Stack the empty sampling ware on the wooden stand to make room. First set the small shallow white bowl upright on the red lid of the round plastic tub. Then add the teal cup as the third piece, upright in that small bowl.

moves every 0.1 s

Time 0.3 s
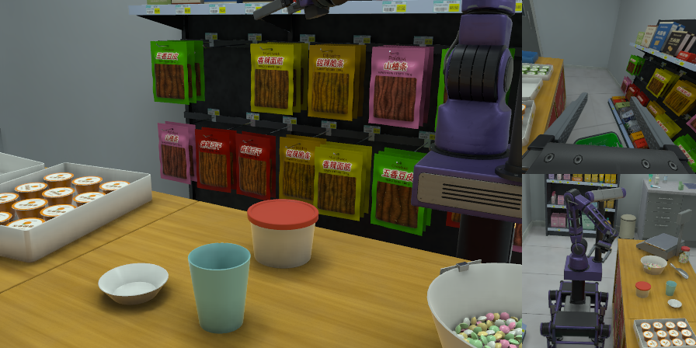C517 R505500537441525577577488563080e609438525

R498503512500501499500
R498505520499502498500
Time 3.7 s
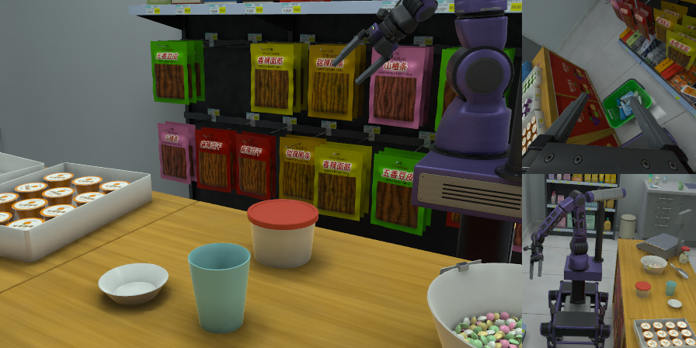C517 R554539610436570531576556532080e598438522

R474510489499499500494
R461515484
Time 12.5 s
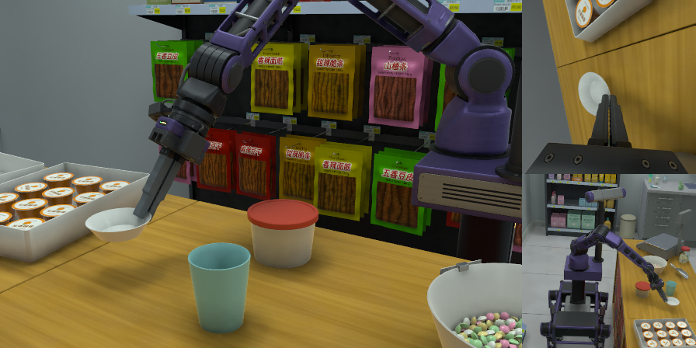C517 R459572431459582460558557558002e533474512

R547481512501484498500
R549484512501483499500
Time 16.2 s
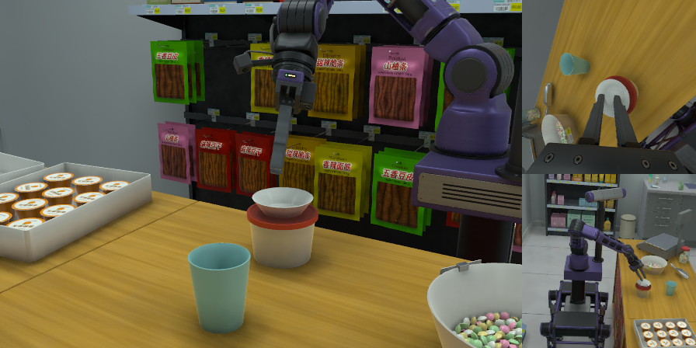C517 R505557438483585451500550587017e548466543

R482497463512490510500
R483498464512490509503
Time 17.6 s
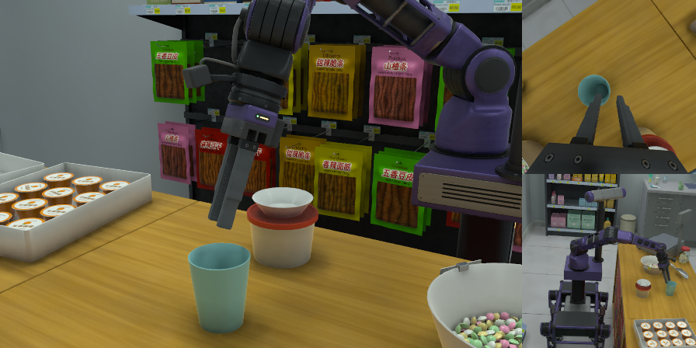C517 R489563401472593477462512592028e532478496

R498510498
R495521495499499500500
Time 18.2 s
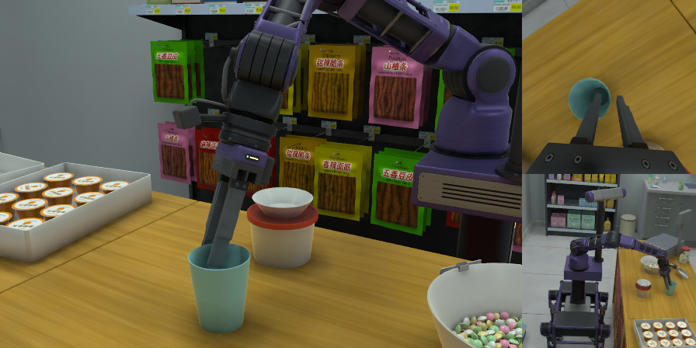C517 R485575398473593476462513591028e528485492

R498507498
hold
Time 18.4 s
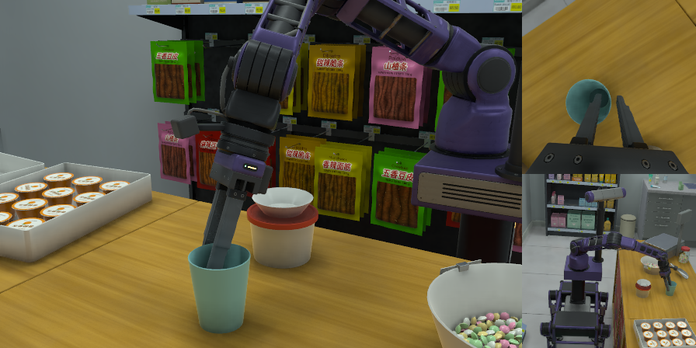C517 R485577397473593476462513591028e528487491

hold
R500500500500500500472
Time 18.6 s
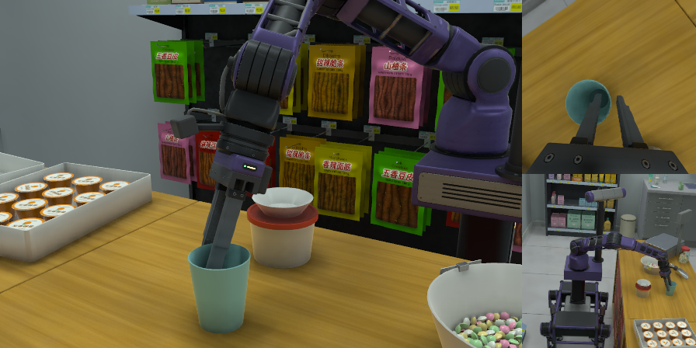C517 R485577397473593476462513591028e528487491

hold
hold
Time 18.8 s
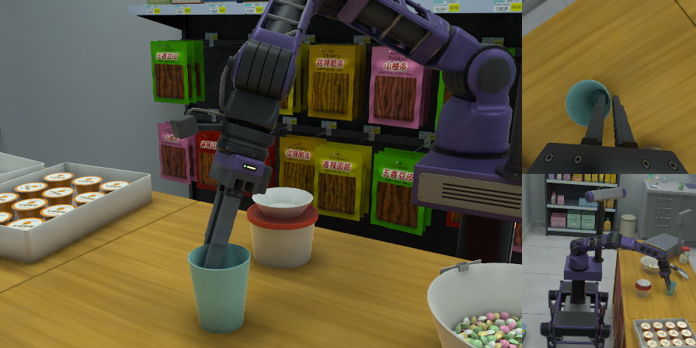C517 R485577397473593476462513591006e528487491

hold
hold
hold
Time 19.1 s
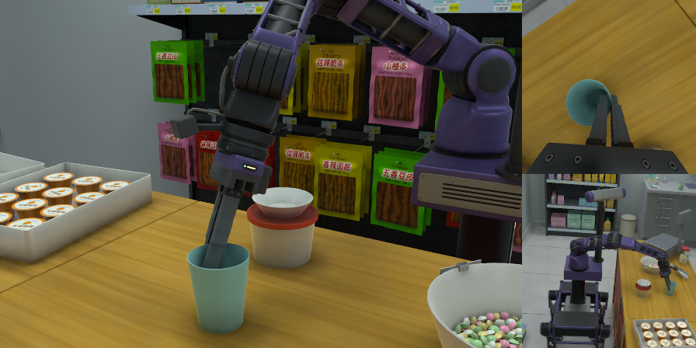C517 R485577397473593476462513591005e528487491

R501489501
R502477503
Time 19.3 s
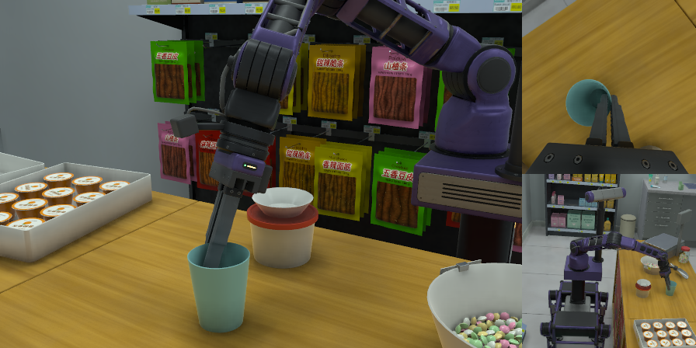C517 R485576397473593476462513591005e528486492

R504464509
R507459515500499500500e510478521
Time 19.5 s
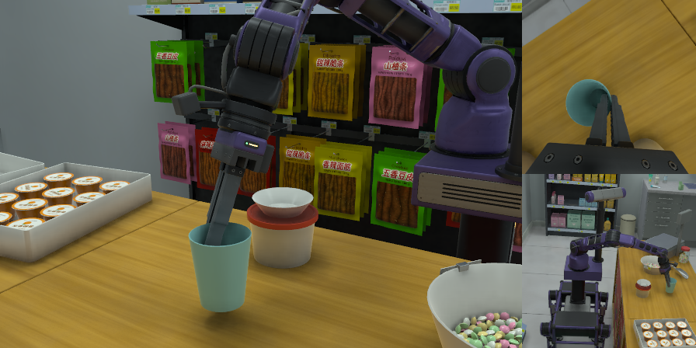C517 R486569399473593476462513592005e530482494

R511458523e512475529
R514463531500498500500
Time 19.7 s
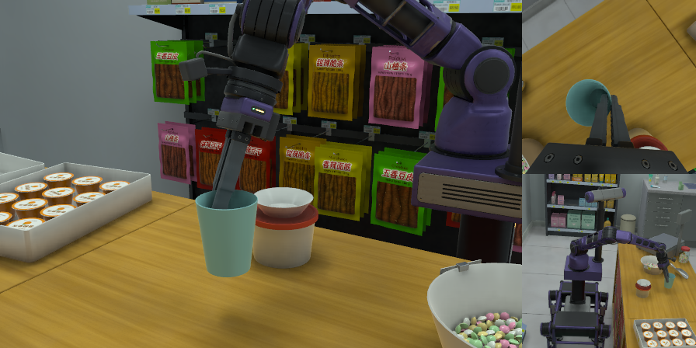C517 R488559404472593475461513591005e532476500

R517468537
R519474540501499499500
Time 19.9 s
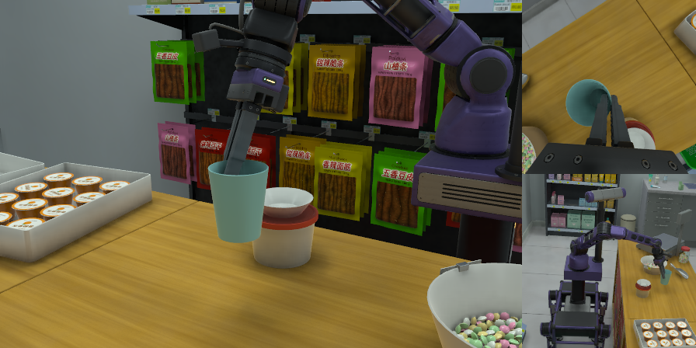C517 R491552412472593474460513591005e537470508

R520479542501499499500
R520483544500498499500
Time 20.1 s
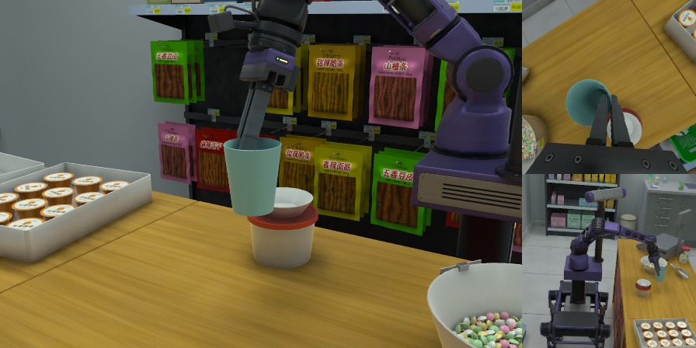C517 R495547421473593475459512590005e542464516

R520488545e525484541
R518494543
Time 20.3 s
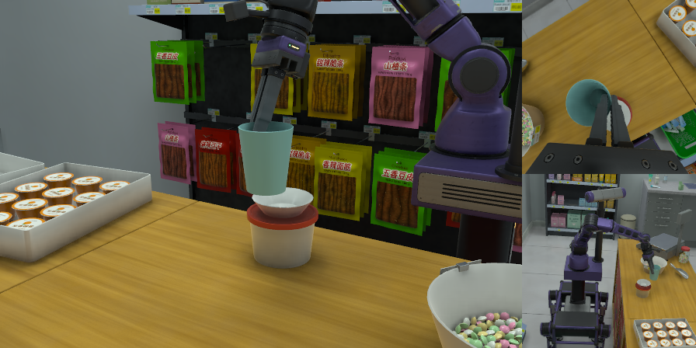C517 R499544431473593474458513590005e548460526

R515502536501499500500
R512509527
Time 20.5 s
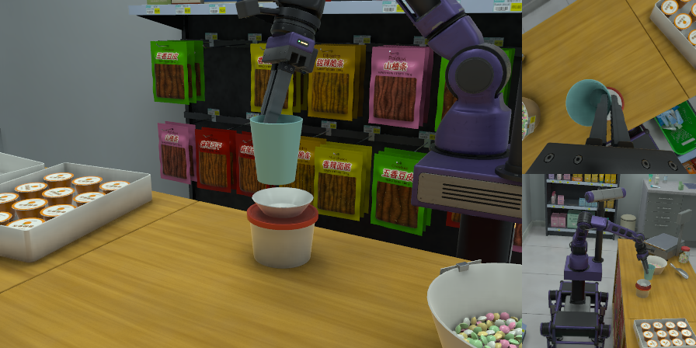C517 R503544439473593474457512590005e552458532

R507512515
R503511507500500499500
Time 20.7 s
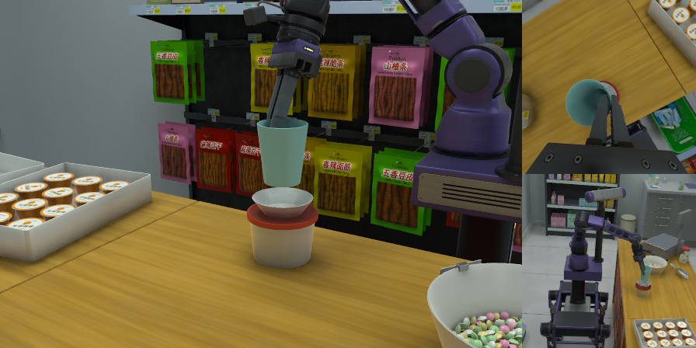C517 R504547443473593474457512589005e554457535

R501507502
hold
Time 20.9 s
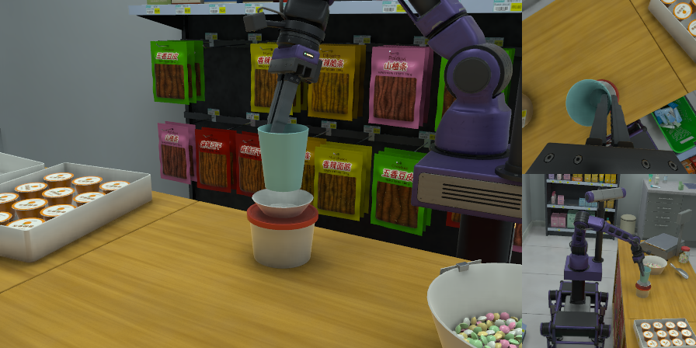C517 R504548443474593474457513589005e554457535

hold
hold
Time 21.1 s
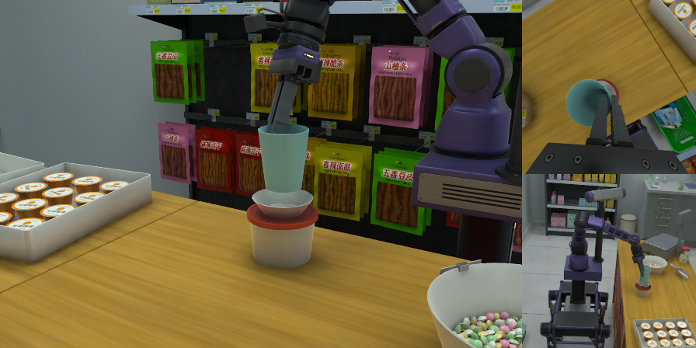C517 R505548443474593474457513589005e554457535

R499508499
R499516498500500501500
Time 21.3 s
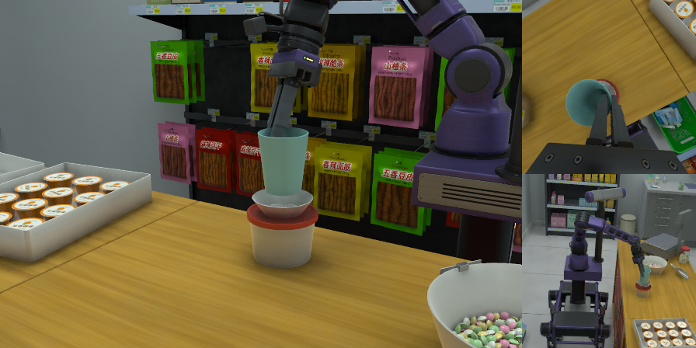C517 R504551443474593475457512589005e553458534

R499517498
R500514499
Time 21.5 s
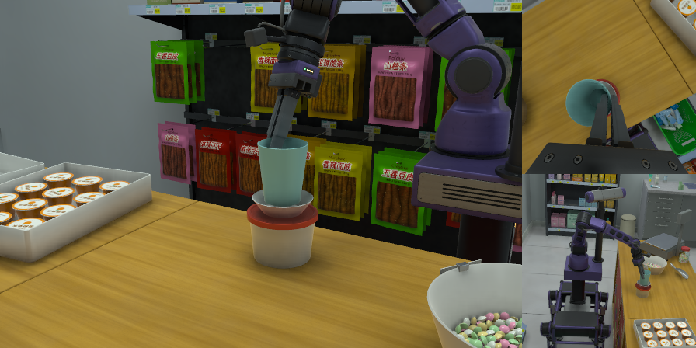C517 R504554442473593475457512589005e552458533

R500511500
R500507500
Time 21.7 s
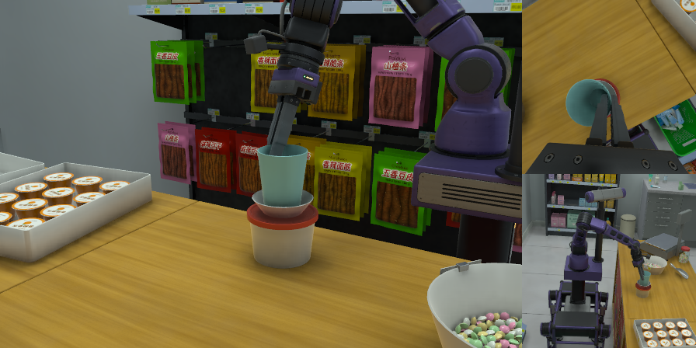C517 R504556442473593475457512589005e551458532

R500503500
hold
hold
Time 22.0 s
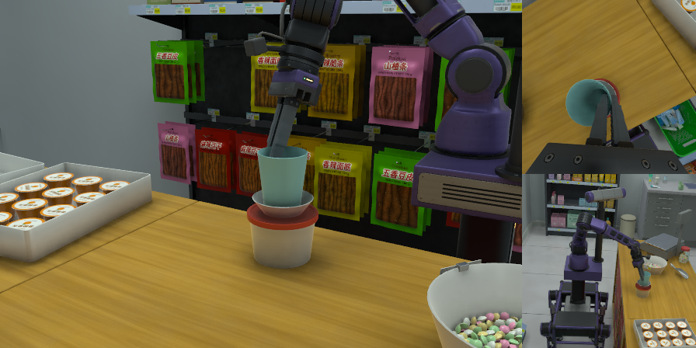C517 R504557442473593474457512589005e551459532

R500501500500500500523
hold
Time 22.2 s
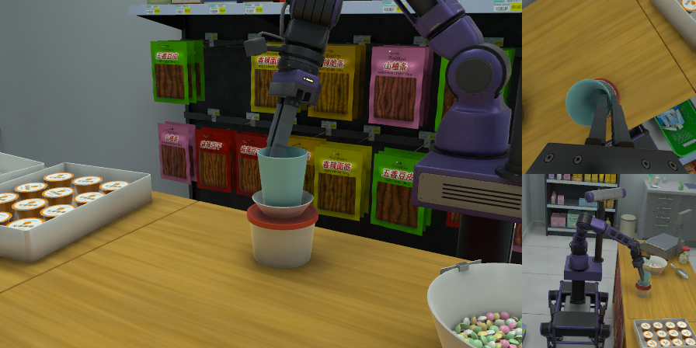C517 R504557442473593474457512589014e551459532

hold
hold
